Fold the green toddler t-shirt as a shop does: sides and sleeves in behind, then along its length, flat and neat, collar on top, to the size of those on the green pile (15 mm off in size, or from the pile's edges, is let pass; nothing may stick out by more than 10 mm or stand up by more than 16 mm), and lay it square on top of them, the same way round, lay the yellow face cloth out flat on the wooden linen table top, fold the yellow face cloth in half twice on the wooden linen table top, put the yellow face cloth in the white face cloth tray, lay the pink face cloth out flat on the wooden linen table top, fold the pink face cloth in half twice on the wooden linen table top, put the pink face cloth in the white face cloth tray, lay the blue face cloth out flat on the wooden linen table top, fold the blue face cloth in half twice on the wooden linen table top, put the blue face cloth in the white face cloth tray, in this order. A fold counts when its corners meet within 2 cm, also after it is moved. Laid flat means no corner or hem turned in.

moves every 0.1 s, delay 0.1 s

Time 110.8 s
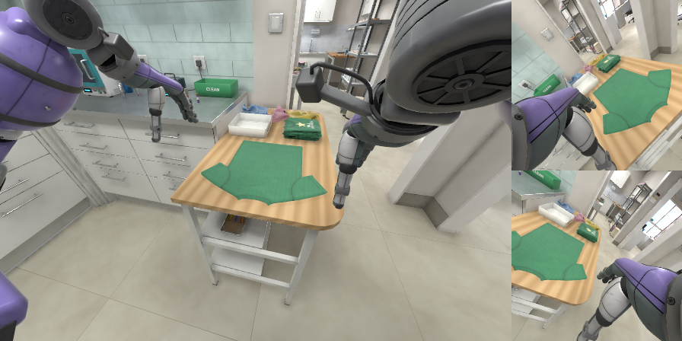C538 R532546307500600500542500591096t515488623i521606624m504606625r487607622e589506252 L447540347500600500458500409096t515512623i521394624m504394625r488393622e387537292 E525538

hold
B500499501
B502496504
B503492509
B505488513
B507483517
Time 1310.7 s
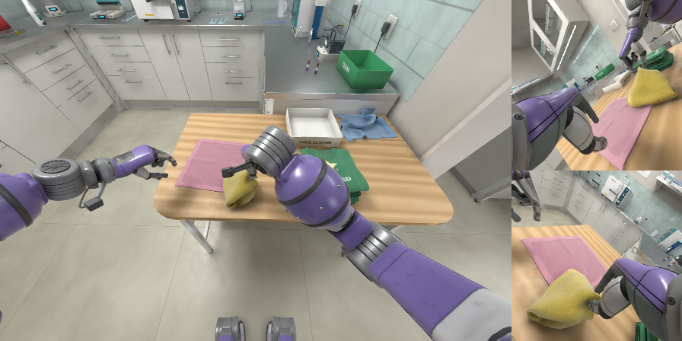C551 R490599329500600501475499597001t516536624i516559625m507545562r490543556e553588273 L426602334535587535439549439017t515476624i515431625m506457575r490460567e371544240 E500552

R492478501500501500500e500481523
R493477502499503500500e498480522
R494478502499504501500e498480521
R496480502499504501500e499480519
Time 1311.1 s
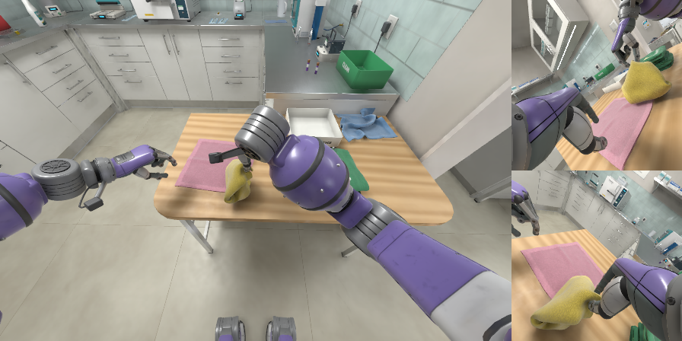C551 R487591329500600501478499598001t516536624i516559625m507545562r490543556e553583280 L426602334535587535438549439017t515476624i515431625m506457575r490460567e371544240 E500552

R498484501499503500500e500483515
R498485502500502500500e499486512
R499491501500501500500e499492507
hold
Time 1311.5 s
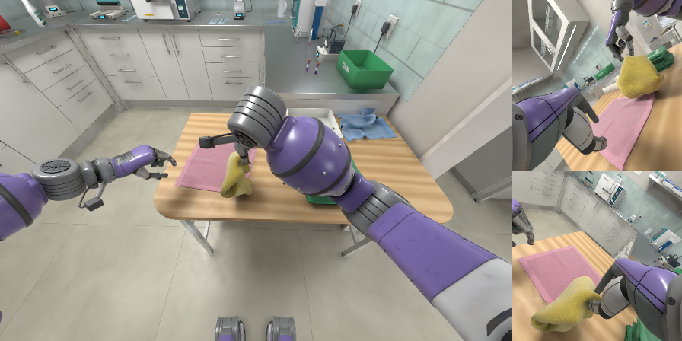C551 R486584330500600500482500598001t516536624i516559625m507545562r490543556e552575286 L426602334535587535439549439017t515476624i515431625m506457575r490460567e371544240 E500552

hold
hold
hold
hold
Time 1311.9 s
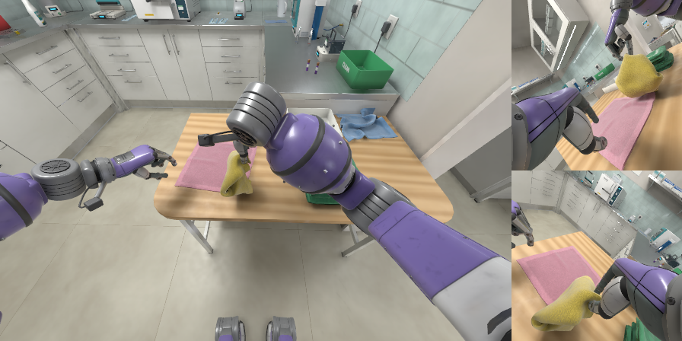C551 R486584330500600500482500598001t516536624i516559625m507545562r490543556e552575287 L426602334535587535439549439017t515476624i515431625m506457575r490460567e371544240 E500552

hold
R498494500504501501500e503494504
R497488501508502501500e506489507
R497482501511503502500e505489507
R496480500513503502500
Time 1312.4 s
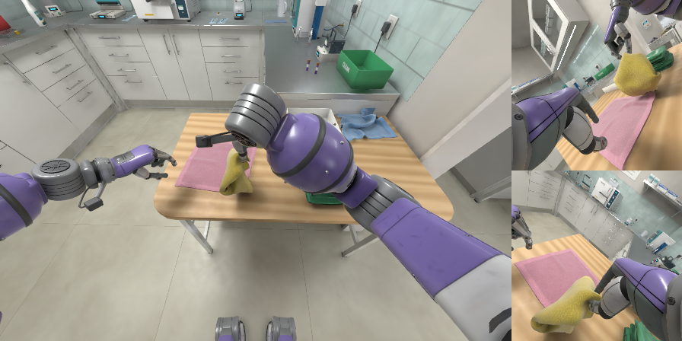C551 R485581331499600507484493598001t516536623i516559625m507545562r490543556e554572289 L426602334535587535438549439017t515476624i515431625m506457575r490460567e371544240 E500552

R497479500514503502500
R498479500514503502500
R499481499513503502500
R499485499511502501500
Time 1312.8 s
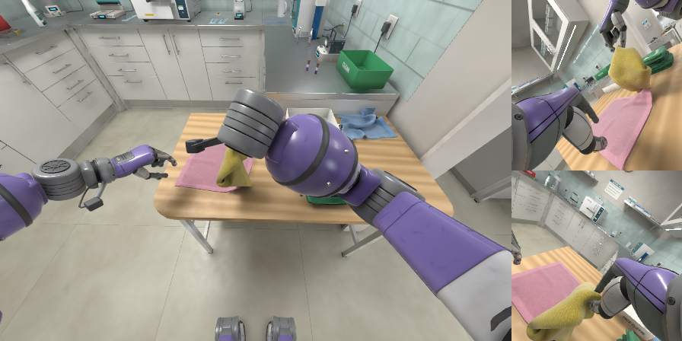C551 R484573331497597524488476596001t515537623i516560625m507545562r490543556e554570290 L426602334535587535439549439017t515476624i515431625m506457575r490460567e371544240 E500552

R499492500506501501500
R500497500
hold
hold
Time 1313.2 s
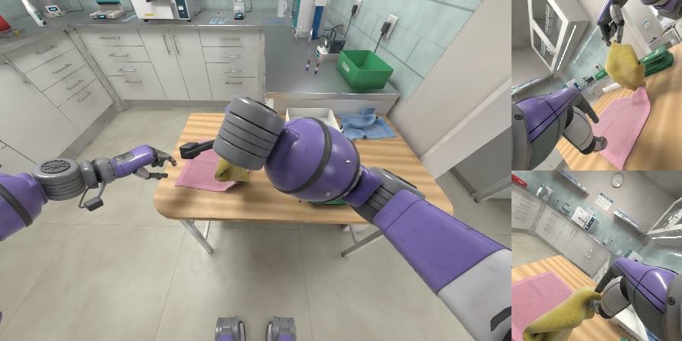C551 R484569331496594534490466594000t515537623i516560625m507545562r490543556e554570290 L426602334535587535439549439017t515476624i515431625m506457575r490460567e371544240 E500552

hold
hold
L501500501498499501500t500502500i500498500
L502500503497497502500t500504500i500496500
L502500505496495503500
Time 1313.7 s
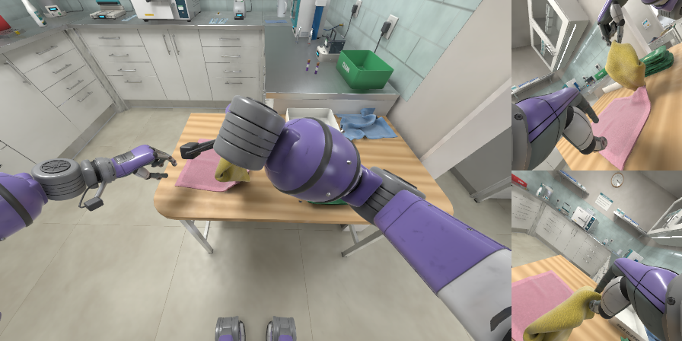C551 R484569331496594534490466594000t515537623i516560625m507545562r490543556e554570290 L427602334534588534439548437019t515477624i515430625m506456575r490460567e371544241 E500552

L502500506496494503500t500503500i500497500
L502500507495494503500t500504500i500496500
L503501507494494504500
L504501508494493504500t500505500i500495500
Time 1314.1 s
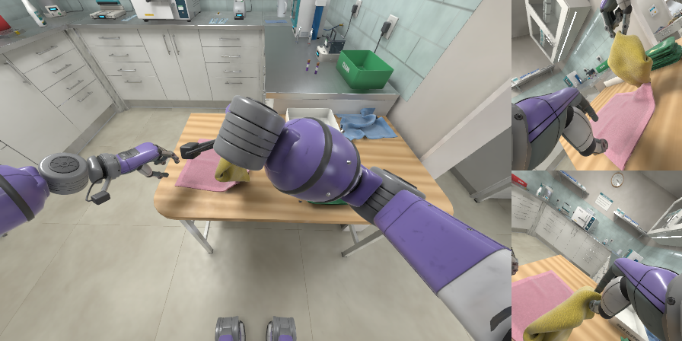C551 R484569331496594533490466594000t515537623i516560625m507545562r490543556e554570290 L427602336528591532442542431024t515480624i515426625m506456575r490460567e371541243 E500552

L504502509494492504500t500502500i500498500
L504503509493492505500t501506500i500494500
L504503510493491505500t501502500i500498500
L503503511493491505500t500507500i500494500
